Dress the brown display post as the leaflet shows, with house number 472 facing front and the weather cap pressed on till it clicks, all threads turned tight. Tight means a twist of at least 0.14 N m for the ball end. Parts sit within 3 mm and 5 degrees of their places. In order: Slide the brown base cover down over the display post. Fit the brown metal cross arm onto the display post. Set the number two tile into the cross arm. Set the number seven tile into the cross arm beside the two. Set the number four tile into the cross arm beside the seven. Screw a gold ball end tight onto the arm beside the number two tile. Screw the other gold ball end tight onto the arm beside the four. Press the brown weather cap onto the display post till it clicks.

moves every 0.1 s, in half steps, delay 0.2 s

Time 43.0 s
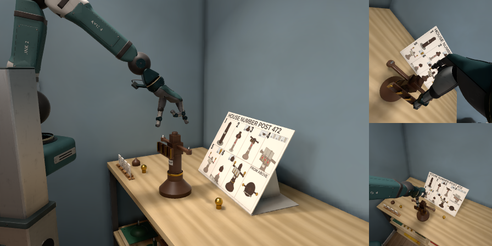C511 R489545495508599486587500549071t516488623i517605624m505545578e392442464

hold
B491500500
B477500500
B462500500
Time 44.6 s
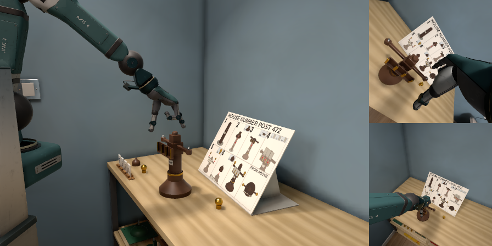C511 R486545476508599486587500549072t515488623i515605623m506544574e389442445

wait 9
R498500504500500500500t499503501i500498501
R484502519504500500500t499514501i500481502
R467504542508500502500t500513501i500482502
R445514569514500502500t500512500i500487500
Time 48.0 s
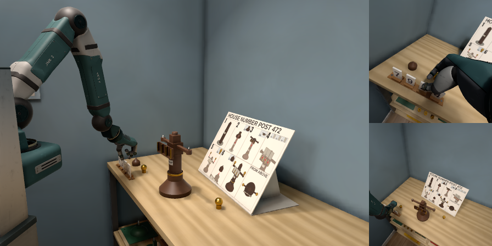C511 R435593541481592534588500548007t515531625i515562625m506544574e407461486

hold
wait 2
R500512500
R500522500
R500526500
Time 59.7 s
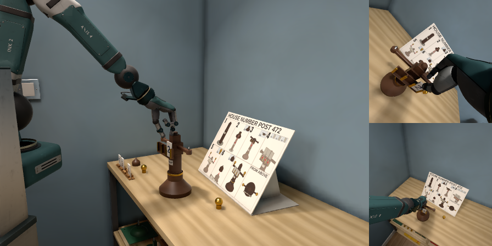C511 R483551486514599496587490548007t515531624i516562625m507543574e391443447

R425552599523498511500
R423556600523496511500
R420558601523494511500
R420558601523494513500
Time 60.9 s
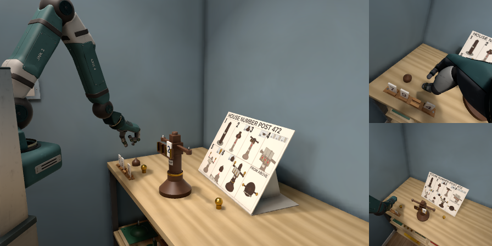C511 R438579545485590540588494547007t515531624i516562625m507544574e402454478

R457552552508498511500
R478538527506500505500
R490520511504500502500
hold
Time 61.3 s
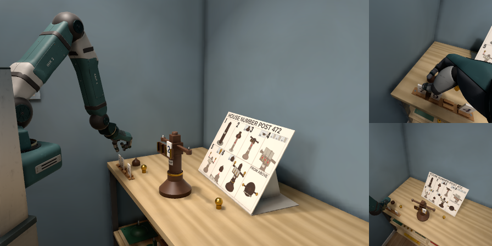C511 R425591561474584548588500548007t515531624i516562625m507544574e402465494

hold
hold
hold
R500510500
R500520500
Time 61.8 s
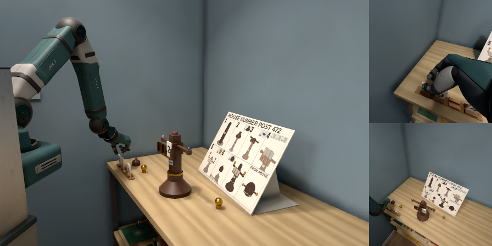C511 R423593562473583549588500548007t515531624i516562625m507544574e403467496

R502526501
R502524501
R502514501
hold
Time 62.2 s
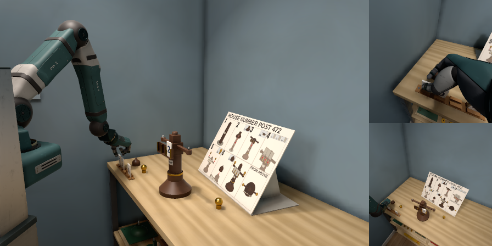C511 R424596562473583549588500548007t515531624i516562625m507544574e404470499

hold
hold
Rt500505500i500495500
hold
Rt500505500i500495500
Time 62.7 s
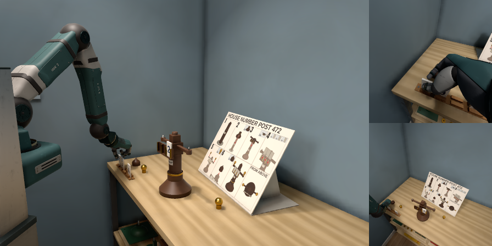C511 R424598562473583549588500548007t515531624i516562625m507544574e404471500

Rt500505500i501495500
Rt500505500i501495500
Rt500505500i501494500
Rt500503499i500497499
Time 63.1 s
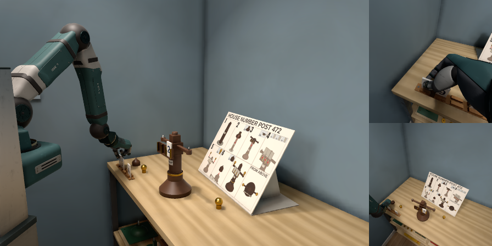C511 R424598562473583549588500548000t515537625i516556626m507544574e404471500

Rt501506497i501493497m500500498
Rt501508496i501492496m500500497
Rt501509497i502491497m500500497
Rm500500497
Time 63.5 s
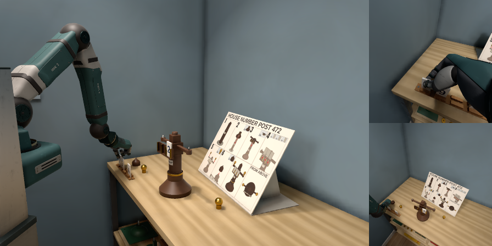C511 R424598562473583549588500548000t515538624i516554626m507544573e404471500

Rm500500497
Ri501492497m500500497
R499500502
Rm500500497
hold
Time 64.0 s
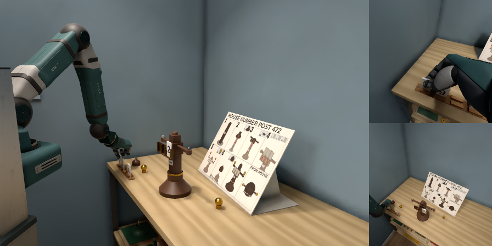C511 R424598562473583549588500548000t515539624i517554626m507544569e404471500

Rm500500497
hold
R500496500m500500497
R503478499
R511456496498500499500
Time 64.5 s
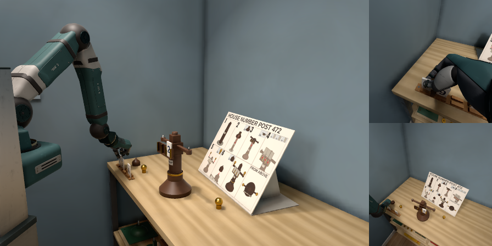C511 R424598563473583549588500548000t515539624i517554626m507544565e404471500

R535432488492500494500
R563418479486498489500
R581410475483498485500
R585408470481496484500
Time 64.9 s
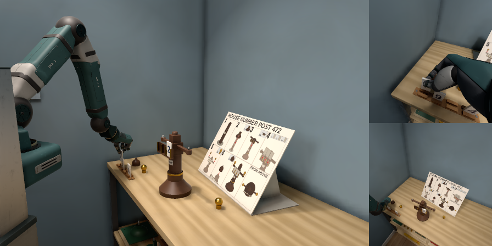C511 R427590562475585547588499548000t515539624i517554626m507544563e403465494

R586410464478496485500
R586414455478496485500
R584424441477496487500
R578436422477496487500
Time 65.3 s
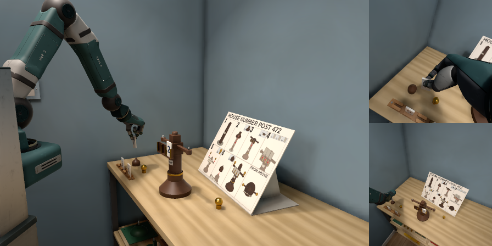C511 R444572555484592535586497550000t515539624i517554626m507544563e401453477

R565454403477496489500
R554474388476498490500
R544490381478500491500
R536498384481500493500
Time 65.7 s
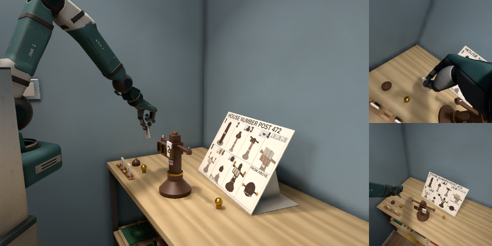C511 R460558539492598519585497553000t515539624i517554625m507544563e398448464

R530504406487504496500
R524508436492506498500
R517508466496504500500
hold
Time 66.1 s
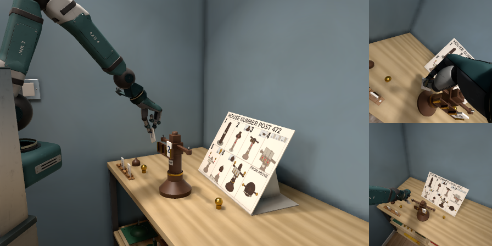C511 R467557517496600507585499553000t515539624i517554625m507544563e395445456

hold
hold
hold
R501500498
